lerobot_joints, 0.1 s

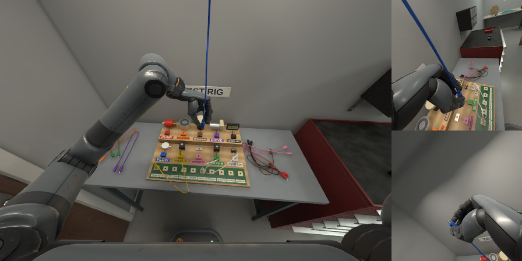R joints 111 67 -37 102 89 -74 116, 476 -17 832, 23 91 -34, 97 -24 0, 7, tips 16 33 123, 24 58 124, 6 56 125, -14 43 56. L joints 45 36 -28 124 76 -86 27, 461 -25 314, -28 -20 -94, -58 81 0, 14, tips 17 -29 123, 25 -60 125, 6 -60 125, -13 -40 67. Torso joints 750. Base. Head 0 49. Camera 129 0 642, 66 0 -75, 0 -100 0
{"right_j1.pos": 110.7, "right_j2.pos": 67.2, "right_j3.pos": -37.0, "right_j4.pos": 102.5, "right_j5.pos": 89.2, "right_j6.pos": -73.6, "right_j7.pos": 116.4, "right_grip.pos": 7, "right_thumb_x.pos": 16.2, "right_thumb_y.pos": 33.4, "right_thumb_z.pos": 122.9, "right_index_x.pos": 24.5, "right_index_y.pos": 57.8, "right_index_z.pos": 123.9, "right_middle_x.pos": 5.6, "right_middle_y.pos": 56.2, "right_middle_z.pos": 124.6, "right_ring_x.pos": -13.6, "right_ring_y.pos": 43.3, "right_ring_z.pos": 56.2, "left_j1.pos": 45.2, "left_j2.pos": 35.7, "left_j3.pos": -27.8, "left_j4.pos": 124.0, "left_j5.pos": 75.7, "left_j6.pos": -86.2, "left_j7.pos": 27.0, "left_grip.pos": 15, "left_thumb_x.pos": 17.1, "left_thumb_y.pos": -29.2, "left_thumb_z.pos": 123.3, "left_index_x.pos": 24.7, "left_index_y.pos": -60.2, "left_index_z.pos": 124.7, "left_middle_x.pos": 5.6, "left_middle_y.pos": -59.5, "left_middle_z.pos": 124.9, "left_ring_x.pos": -13.1, "left_ring_y.pos": -40.0, "left_ring_z.pos": 66.8, "t1.pos": 749.6, "forward.pos": 0.0, "left.pos": 0.0, "turn_left.pos": 0.0, "pan.pos": 0.0, "tilt.pos": 48.6}

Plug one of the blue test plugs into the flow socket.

{"right_j1.pos": 110.7, "right_j2.pos": 67.2, "right_j3.pos": -37.0, "right_j4.pos": 102.5, "right_j5.pos": 89.2, "right_j6.pos": -73.6, "right_j7.pos": 116.5, "right_grip.pos": 0, "right_thumb_x.pos": 17.0, "right_thumb_y.pos": 45.4, "right_thumb_z.pos": 119.0, "right_index_x.pos": 24.5, "right_index_y.pos": 51.0, "right_index_z.pos": 121.4, "right_middle_x.pos": 5.6, "right_middle_y.pos": 49.8, "right_middle_z.pos": 121.8, "right_ring_x.pos": -13.5, "right_ring_y.pos": 43.3, "right_ring_z.pos": 56.1, "left_j1.pos": 45.2, "left_j2.pos": 35.7, "left_j3.pos": -27.7, "left_j4.pos": 124.0, "left_j5.pos": 75.7, "left_j6.pos": -86.2, "left_j7.pos": 27.0, "left_grip.pos": 6, "left_thumb_x.pos": 17.1, "left_thumb_y.pos": -32.3, "left_thumb_z.pos": 123.3, "left_index_x.pos": 23.7, "left_index_y.pos": -55.2, "left_index_z.pos": 124.8, "left_middle_x.pos": 5.6, "left_middle_y.pos": -53.5, "left_middle_z.pos": 124.9, "left_ring_x.pos": -13.3, "left_ring_y.pos": -40.7, "left_ring_z.pos": 67.1, "t1.pos": 749.7, "forward.pos": 0.0, "left.pos": 0.0, "turn_left.pos": 0.0, "pan.pos": 0.0, "tilt.pos": 48.6}
